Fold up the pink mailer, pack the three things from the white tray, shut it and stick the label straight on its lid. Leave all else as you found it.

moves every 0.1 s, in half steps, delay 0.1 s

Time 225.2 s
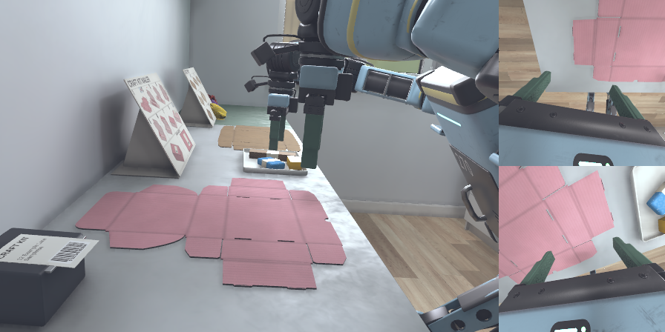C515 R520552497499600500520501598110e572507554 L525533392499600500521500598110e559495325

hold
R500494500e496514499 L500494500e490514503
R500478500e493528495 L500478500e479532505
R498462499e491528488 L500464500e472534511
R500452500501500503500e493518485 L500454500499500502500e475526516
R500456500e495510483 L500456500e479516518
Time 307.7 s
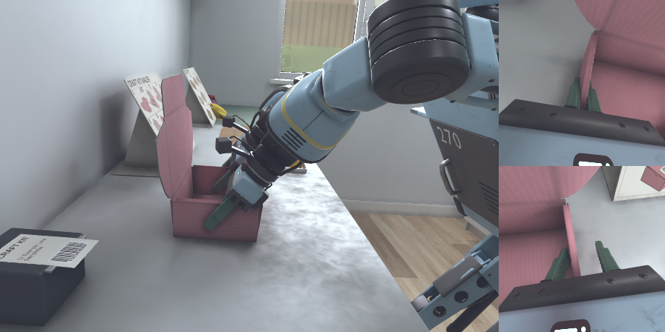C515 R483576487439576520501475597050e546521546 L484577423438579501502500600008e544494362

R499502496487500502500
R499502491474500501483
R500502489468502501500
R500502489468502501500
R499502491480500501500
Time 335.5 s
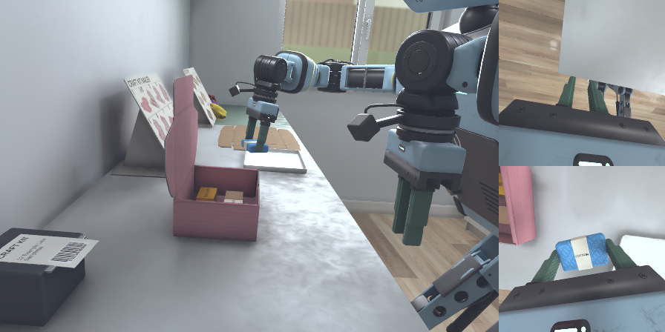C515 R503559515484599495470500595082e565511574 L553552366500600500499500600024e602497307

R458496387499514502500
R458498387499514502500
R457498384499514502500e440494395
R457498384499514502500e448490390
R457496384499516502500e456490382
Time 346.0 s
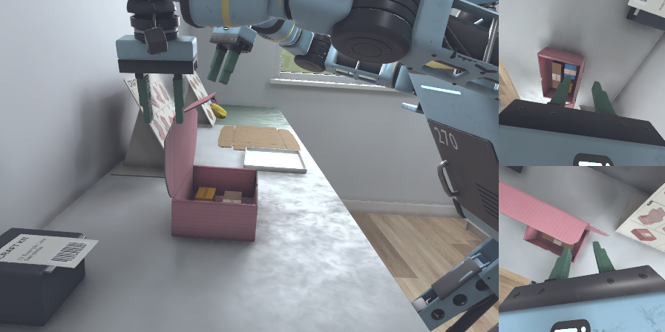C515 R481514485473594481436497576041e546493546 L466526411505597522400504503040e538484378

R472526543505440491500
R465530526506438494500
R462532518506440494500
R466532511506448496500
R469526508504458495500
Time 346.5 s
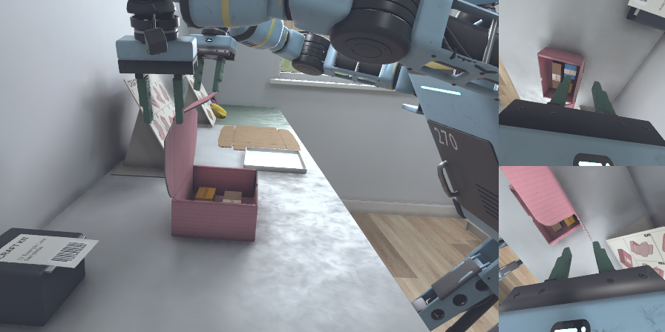C515 R472521496493597475404501529041e542495539 L466526411505597522400504503040e538484378

R472522507504462495500
R484514503504476499500
R494506500
R499500502502498501500
hold
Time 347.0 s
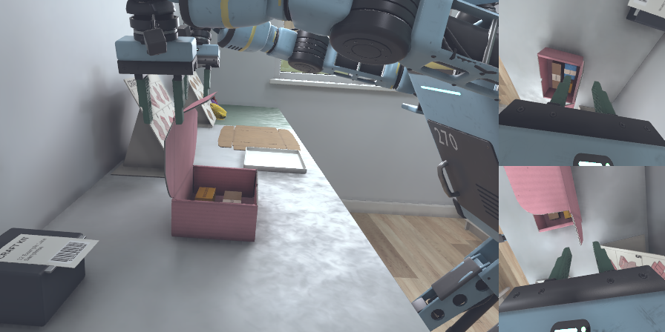C515 R467526497503597477400503502041e539493525 L466526410505597522400504503040e537484378

hold
R501522492500502500491 L500522506500500500492
R505544487499504502483 L500544513499498502484
R504552484 L500552513499496502500
R504546484500504500476 L498546510501496503476
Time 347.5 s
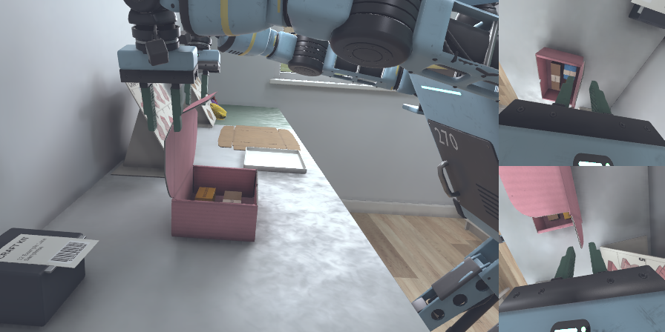C515 R467531495502597478400503502024e539496527 L466531412504597522400504502024e537486377

R504528489 L500528506
hold
hold
R503502499500504500500 L502500501500496500500
R511502498500524500500e509504533 L510500502498476499500
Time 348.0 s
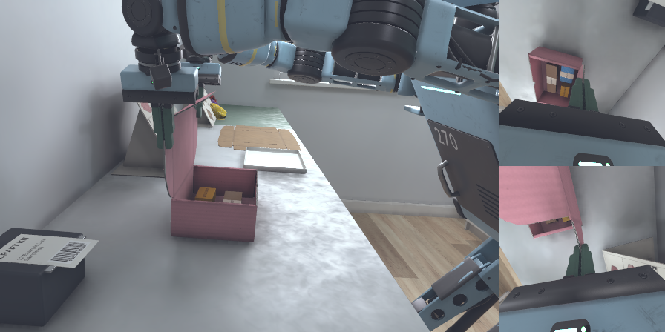C515 R468537493501597478400503504002e539501529 L466537413502597523400502500002e537488374

R520502497500546500500e515508552 L520500503498454499500
R524502492500556500500e518508551 L526500505498444499500e518462456
R525502490501558498500 L526500510499442497500
R522502487501558498500 L523500513499440497500
R521502484501558498500 L522500515499442497500
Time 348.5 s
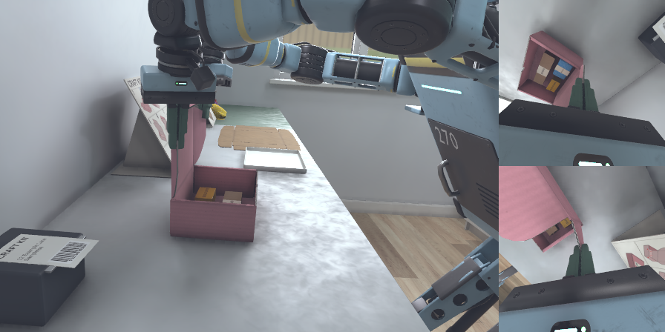C515 R473537492492598480410502543002e542502541 L471537414493598521408502461002e541480364

R519502482502558501500 L520500516498442499500
R518504481502558501500 L519500518498442499500
R516504478502558501500 L518500519500442500500e507476509
R517504476501556504500e500494500 L518502521499442502500e505484510
R517508476499556508500e501496503 L519504524500442506500e504490506
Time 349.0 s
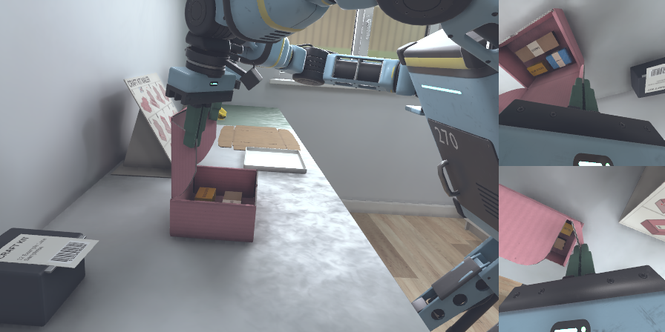C515 R478537488482598488447501585002e544503544 L477537419482598513443501418002e545472362

R520510475498556510500 L522506523503444510500e503492503
R520512475497556514500 L523508523504446512500e503492503
R520514475496554518500 L523510525507446517500e501496504
R522516476494550521500 L523512523508448520500e497504503
R521520478493544525500 L522514521509454522500e495508502
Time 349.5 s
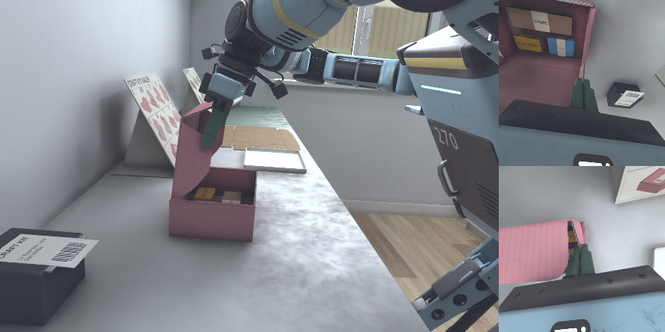C515 R484538481466594500498500600002e544503545 L483539425466594502493499400002e546469364

R522524487496528528500 L523518513508474526500e498508493
R525526496499510532500 L526522503504492531500e500512483
R526530499501500532500 L528526499502500530500
R525532501504498531500 L525528501500502530500
R523532502504496531500 L523528500498504529500
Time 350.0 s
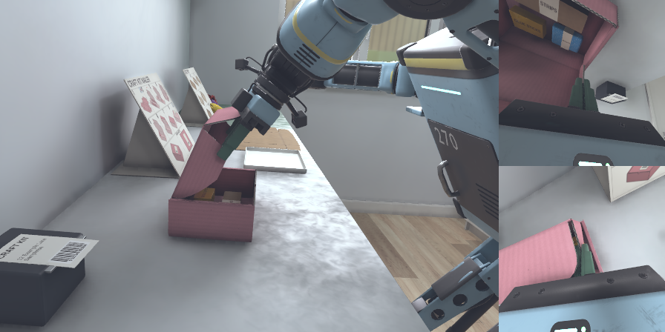C515 R491544478441580505518507598002e546508549 L489544427440580497514507401002e545471362

R520534503504494529500 L522530497498506529500
R518534502506492530500 L520532497496508528500
R518536504508492531500 L518532496495508530500e485524518
R516536504508494531500 L514532497495508530500
R512534502507494528513e506528500 L511530498496506528500
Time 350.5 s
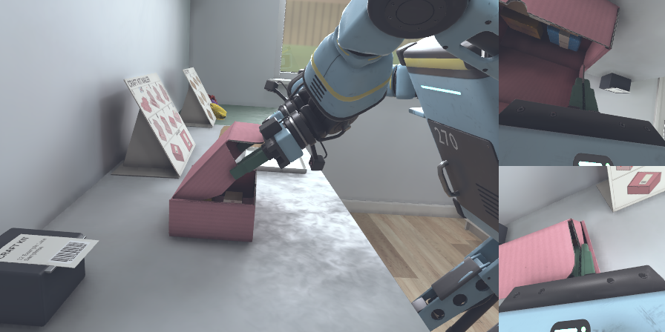C515 R496552479418558504510507599002e550516554 L495552427418558499506507400002e542476364

R506522500505496517500 L509520499498504516500
R502508501
hold
R504498499
R528488499
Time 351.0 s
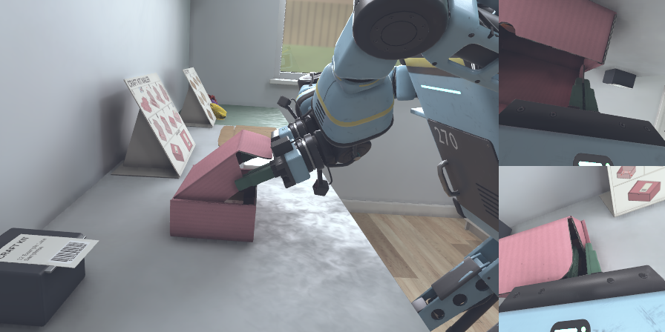C515 R498557479411546503507505600015e551520554 L497557426411546500502506400002e540481367

R551480506501498498500
R541490545508486490500e540474561
R519500583516472480505e580450608
R502488577520458473500e591430606
R493464544524450468510
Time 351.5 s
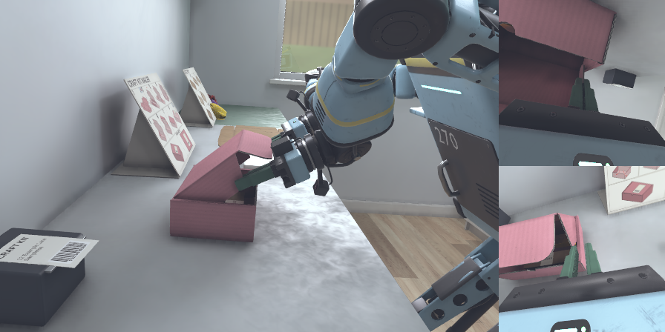C515 R506555488415552497496499600016e559515567 L497557426411546501502506400002e540481367

R486446514524450468500
R483438494522452470506
R483434488522452468500
R483434488524452468512
R484444473524450468500
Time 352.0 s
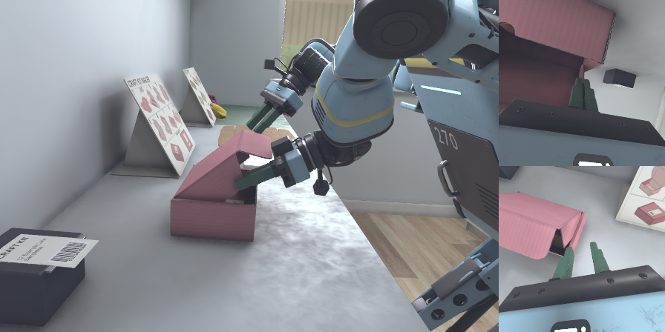C515 R503540493440577478449485585032e569495575 L497557426411546501502505400002e540481367

R486462457525448466518
R486486433527446467500e428462412
R483508411527448467522
R483518400527448467500
R484522398526448469522
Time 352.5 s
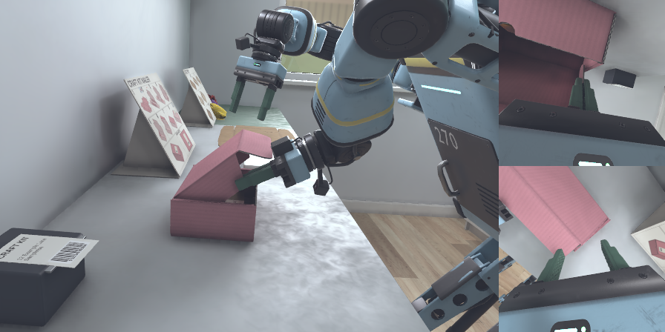C515 R498532478478595479412490547076e552485554 L497557426411546500502505400002e540481367

R485520407523452472500
R485516418520458473500
R487512431518464479500e476508361
R492508457510478489500
hold
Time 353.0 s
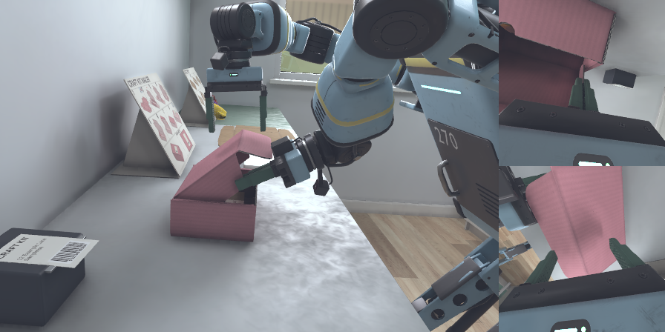C515 R495537452512599499401512503098e538487511 L497557426411546501502505400002e540481367

hold
hold
R498514499500502489504
R496530499500502477507
R496536501499502472500
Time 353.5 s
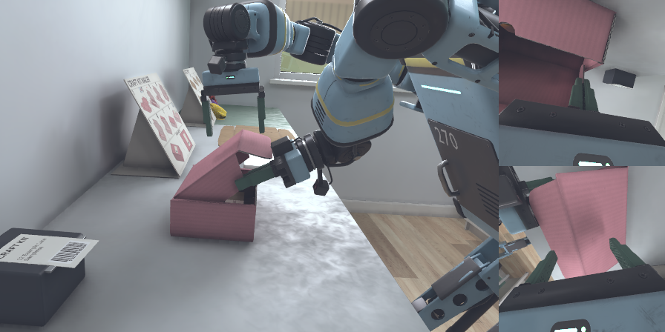C515 R495539452515599499401515502102e538489509 L497557426411546500502505400002e540481367

R496532501499502474500 L500500500500500500513
R497520501499500485500
hold
hold
L504498501
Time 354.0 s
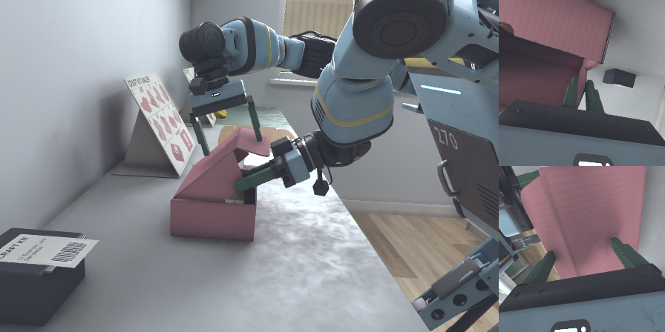C515 R494545452533594499406533503105e538496499 L497557426411546500502505400015e540481367

L528488499
L549482494501502498492e507484492
L529500472509512482500e524480434
L499522449519522466500
L483532447522528457495e561510350
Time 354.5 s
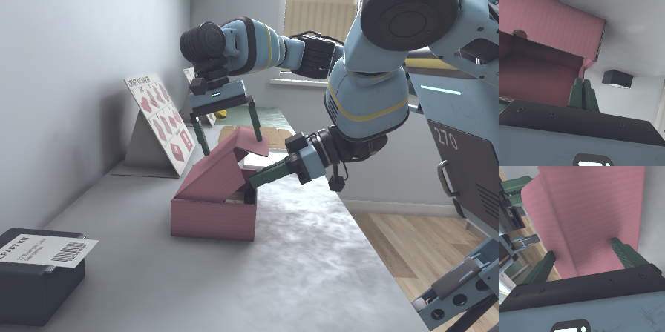C515 R494545452533594499406533503105e538496499 L503555424414551505499508400004e542479361

L477532475524534451500e557526378
L475522499525532456500e540520425
L480508508519522471500e518502473
L487502508510512484500
L492502505506508489500
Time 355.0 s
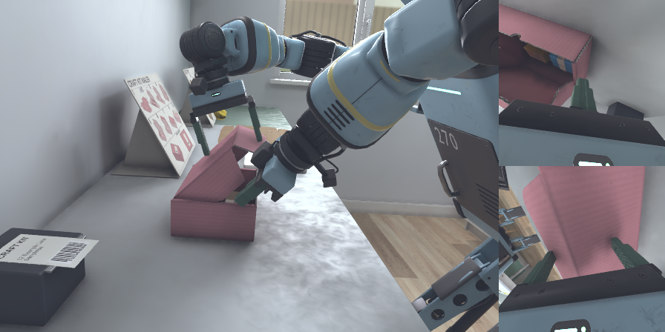C515 R494545452533594499406533503105e538496499 L498562418444574537481532407000e554482336

L494506506506506489500
L492504505506506489500
L494506506504508489500
L495504507504508489500
L492502504505506491500
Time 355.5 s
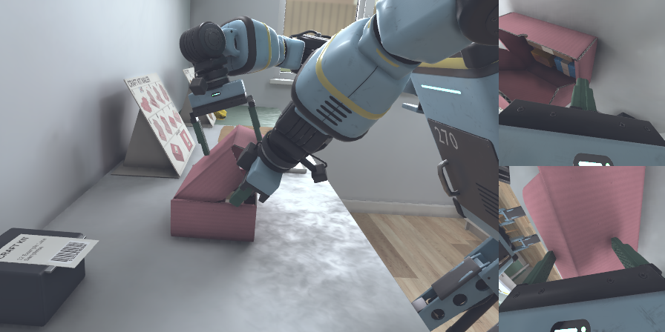C515 R494545452533594499406533503105e538496499 L496563420455577544478539410000e553477340

L491502501505506491500e497482520
L492504504504506489500e493500512
L494504506505506491500e494508504
L498508506e496508501
R500502500 L501514503e494514498
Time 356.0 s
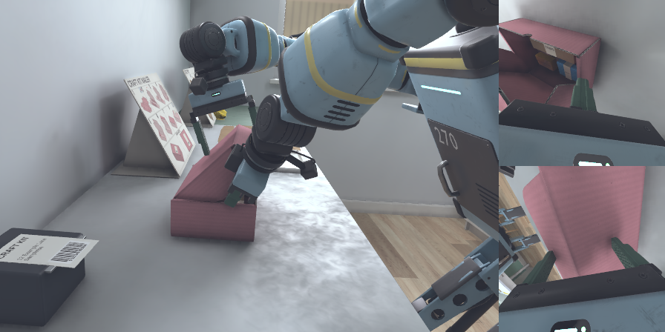C515 R494545452533594499406533503105e538496499 L494564421464579551477545414000e551473345

R500504500 L500514500e494514500
R497510501502500505487 L501514498e496510499
R494522500501500520500 Le496510501
R489528500501500528465
R483528500501500528500
